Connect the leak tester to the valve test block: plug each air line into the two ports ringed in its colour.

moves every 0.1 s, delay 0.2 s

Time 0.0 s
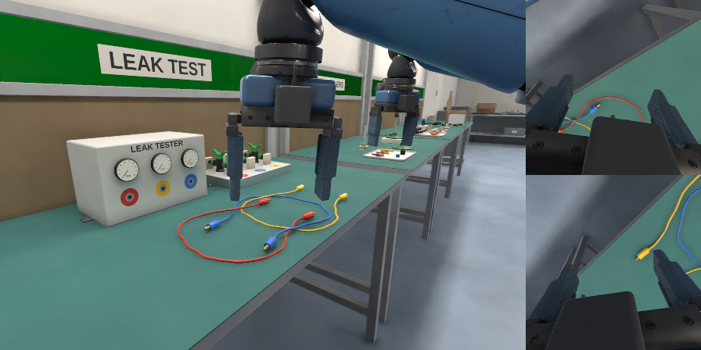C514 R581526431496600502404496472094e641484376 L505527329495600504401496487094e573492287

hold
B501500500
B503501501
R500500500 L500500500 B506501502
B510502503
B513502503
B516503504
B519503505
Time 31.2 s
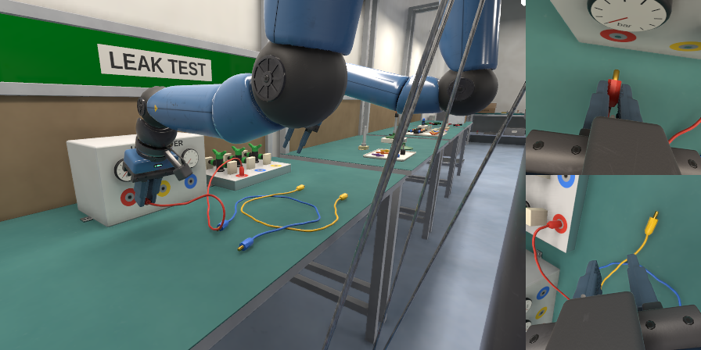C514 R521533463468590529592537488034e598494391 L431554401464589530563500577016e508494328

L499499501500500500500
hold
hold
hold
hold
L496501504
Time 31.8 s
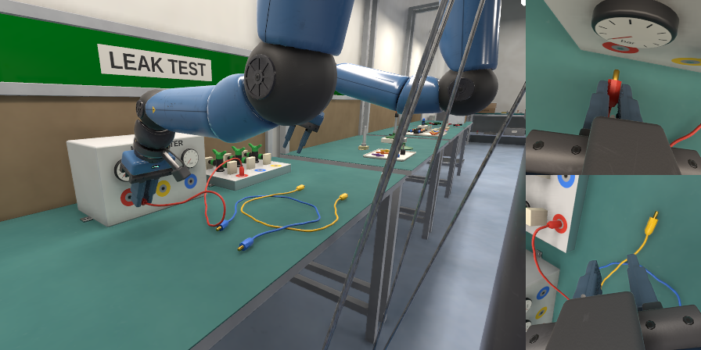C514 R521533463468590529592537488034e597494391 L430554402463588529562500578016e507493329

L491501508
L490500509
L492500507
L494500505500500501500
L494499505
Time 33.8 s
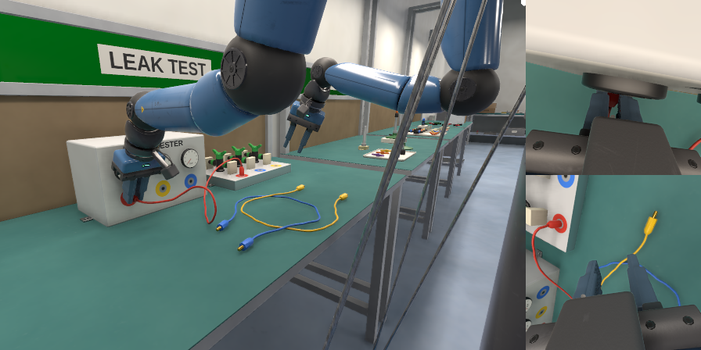C514 R521533463468590529592537488034e597494391 L422554408463588530562500578016e500491336

hold
hold
L501501501
L500501501500500500519
L500501501
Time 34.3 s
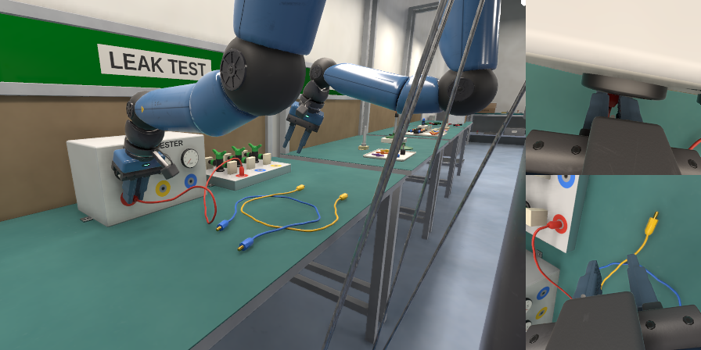C514 R521533463468590529592537488034e597494391 L422554408463588529562500578016e500491336

hold
hold
hold
hold
hold
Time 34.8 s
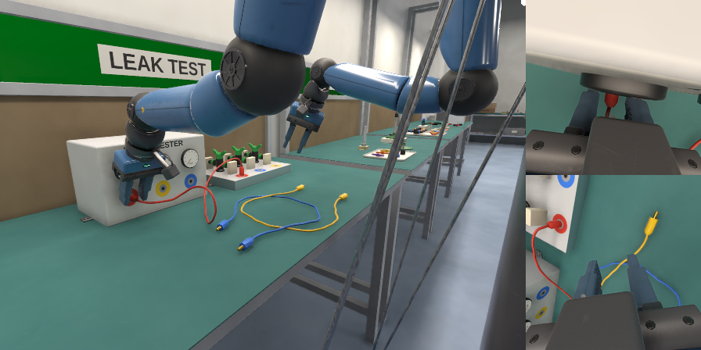C514 R521533463468590529592537488034e598494391 L422555409463588529562500578035e500491336

hold
L500499500
hold
L500499500
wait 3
R497499497496500503500 L506493495
R493499492491500505500 L512485490
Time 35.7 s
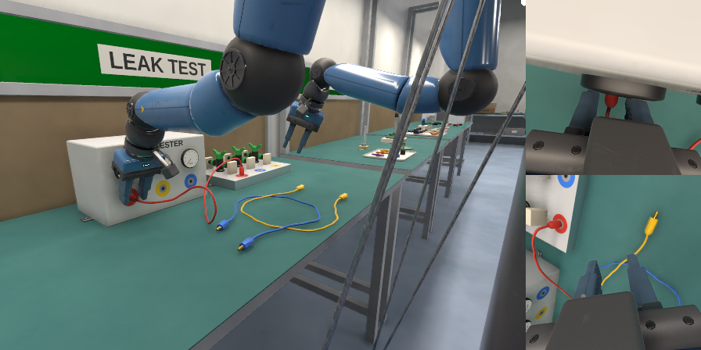C514 R521533463468590529592537488034e597494391 L422554409463588529562500578035e500491336

R486501483487500506500 L518479482
R477503473485500507500 L522474474499500500500
R470506465484501506500 L524475465
R467509460483501504500 L523478458499500499500
R465511458483500502500 L521481455498500499500
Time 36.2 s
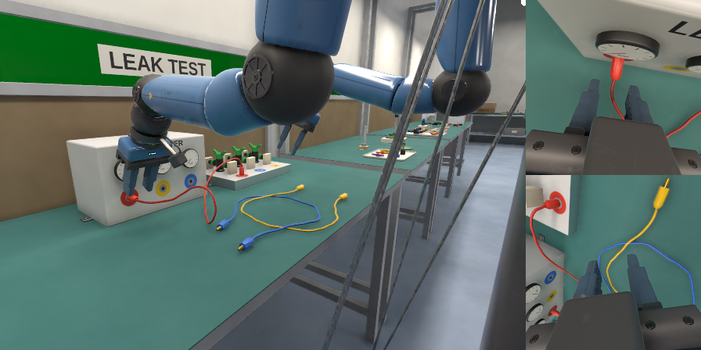C514 R513534453460591510588542479034e595494394 L431544399463588529562501578035e512494325

R465512458484499500500 L519484455
R466514459484499499500 L517487459498500499500
R467516459483500498500 L514490464
R469518460483500497500 L510493472
R471519461483499495500 L507496481498499499500
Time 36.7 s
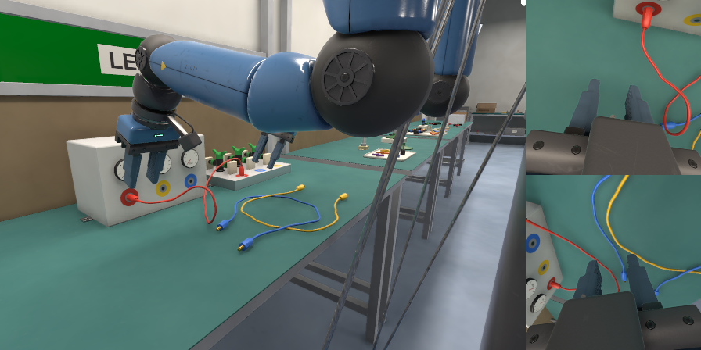C514 R495541430460590482588533467034e587495401 L442535376464589527562502578035e527495311

R474520464482498494500 L503498490
R479519469483498494500
R485516476485499494500 L500500500
R491513483488499494500
R495509489491499496500
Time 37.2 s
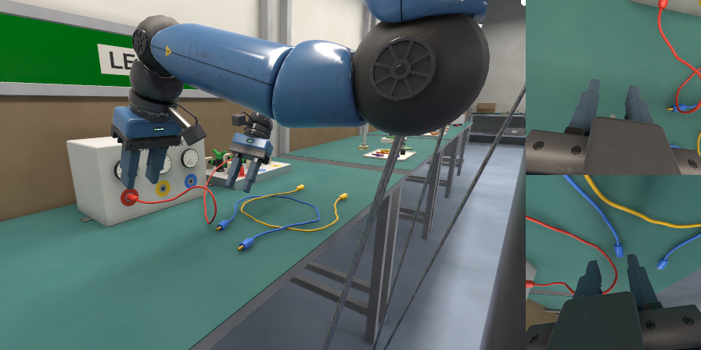C514 R482552410470584454592511462034e572493407 L445533369465590525562502579035e530494310

R498506494494499497500
R500503497497500498500
hold
hold
hold
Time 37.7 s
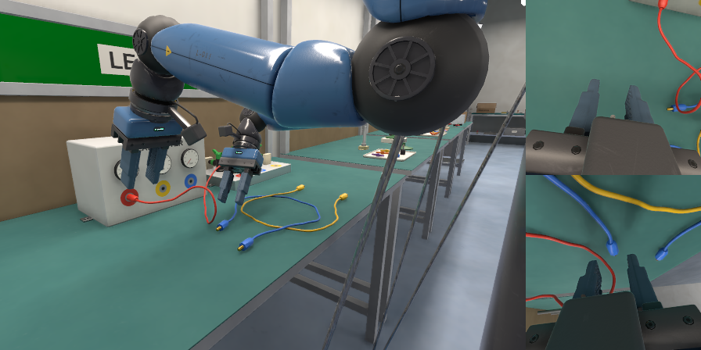C514 R480556405477579443592500462034e566492409 L445533369465590525562502579035e530494310

R497509495500498500492
R493518489500497500500
R492520486500498500500
R493518487500499501500
R496514490
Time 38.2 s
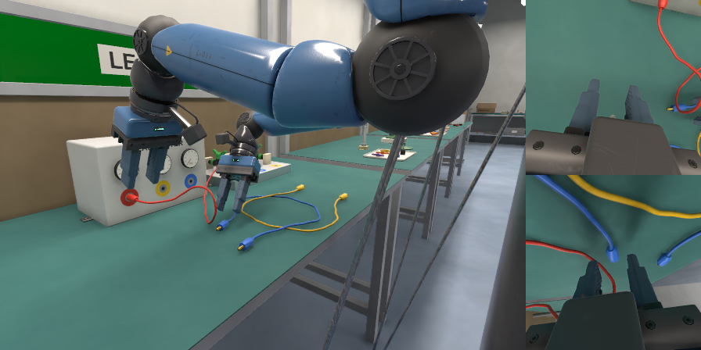C514 R478562401478579442594500465034e562491410 L445533369465590525562502579035e530494310

R498509493
R499505496500500500500
hold
hold
R500500500500500500474
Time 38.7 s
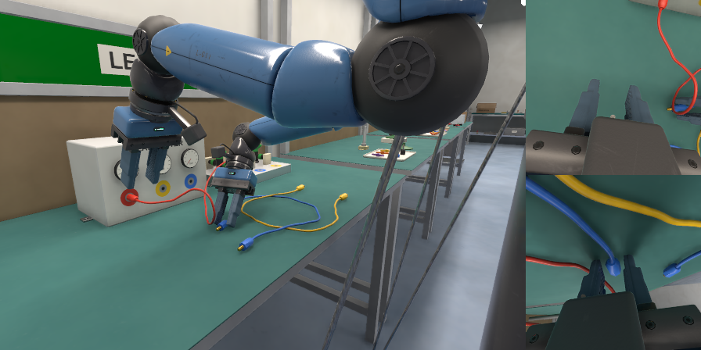C514 R477567398478579442594500465026e560490410 L445533369465590525562502579035e530494310

hold
hold
hold
hold
hold
R500491500501499501500
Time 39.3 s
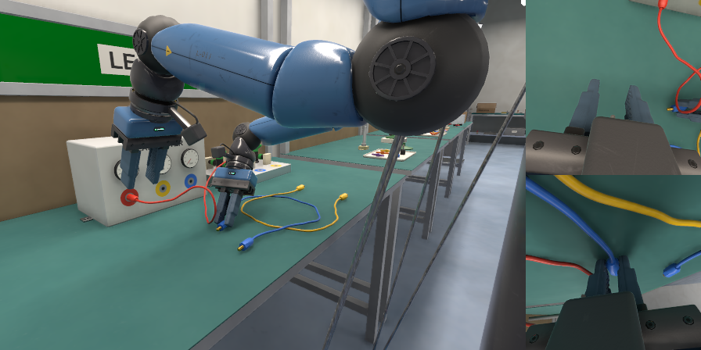C514 R477567398478579442594500465015e560490410 L445533369465590525562502579035e530494310

R499482501502498502500
R500478504506496506500
R501476508510493510500
R503476513512492511500
R503477519512492511500
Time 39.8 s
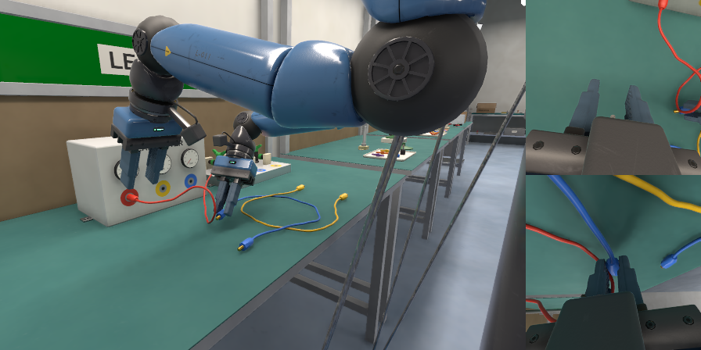C514 R476558400474581448595512472015e566492407 L445533369465590525562502579035e530494310

R504479524512491510500
R505480527513491510500
R507482531513492509500
R507483535513492509500
R508484537513491509500
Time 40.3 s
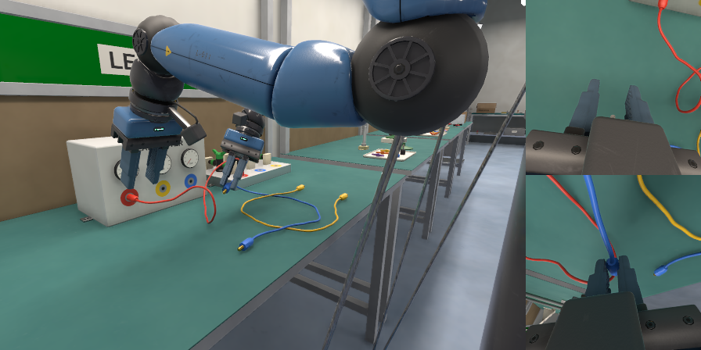C514 R479546414464586463593536493015e574494406 L445533369465590525562502579035e530494310

R509485540514491508500
R509486542514491508500
R509488544514491508500
R510490545515492507500
R511491546515492507500
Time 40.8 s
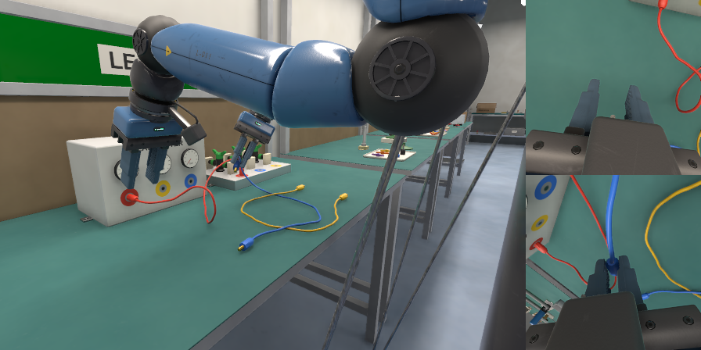C514 R483538436455586478585549520015e577494407 L445533369465590525562502579035e530494310

R511493546515491506500
R510494547515491506500
R510496547515492506500
R510498547516492505500
R510500545516492505500
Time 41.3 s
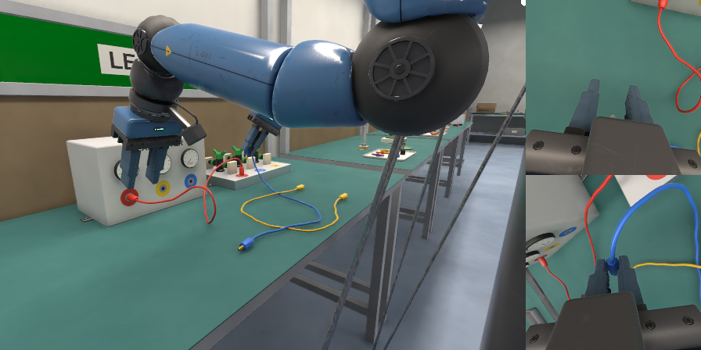C514 R488534463446584493572551547015e577494411 L445533369465590525562502579035e530494310

R510501543516492504500
R510502541517492504500
R509504539517492504500
R508507536516493503500
R508508533517493503500
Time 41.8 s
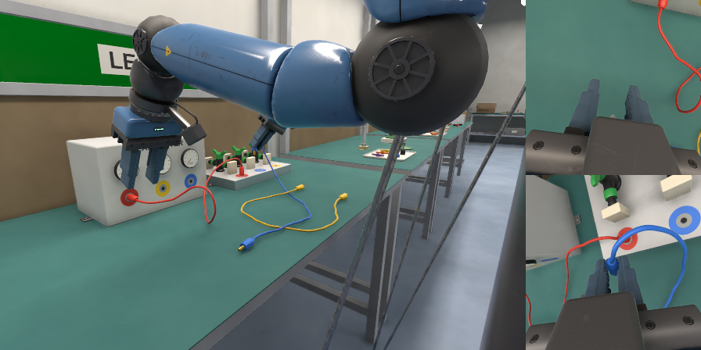C514 R493535486438578509559539571015e576493416 L445533369465590525562502579035e530494310

R507509529517493503500
R506510526517493502500
R505511521517493502500
R503512517517494502500
R502512511515495501500
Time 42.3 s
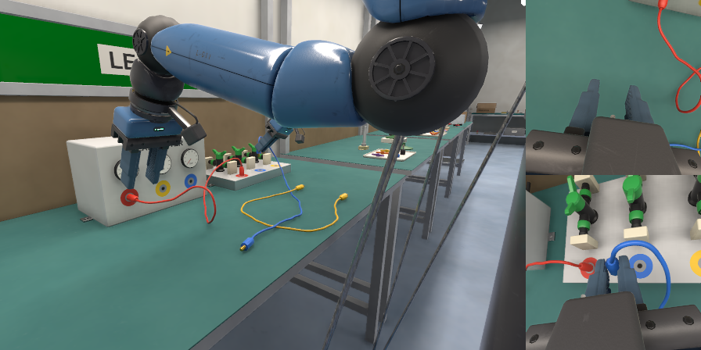C514 R496541502431569523546517587015e576492420 L445533369465590525562502579035e530494310

R501510506513496501500
R501510502508498501500
R501509501504499500500
R500505500
hold
